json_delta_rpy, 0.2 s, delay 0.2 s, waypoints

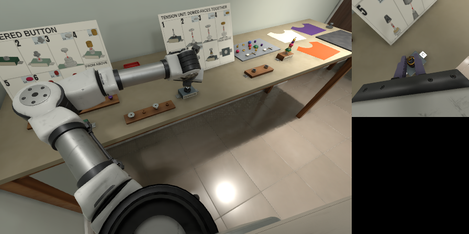R 767 -215 943, 62 -26 -74, -38 -93 0, 20. Base. Camera 244 -20 1350, 62 -16 -77, -26 -97 0

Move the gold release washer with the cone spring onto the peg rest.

{"arm": {"position": {"x": 0.2, "y": 0.1, "z": -9.0}, "rotation": {"roll": 0.1, "pitch": 0.3, "yaw": 0.0}, "grip": 0.00}, "base": {"forward": 0.3, "left": 0.0, "turn_left": 0.0}}
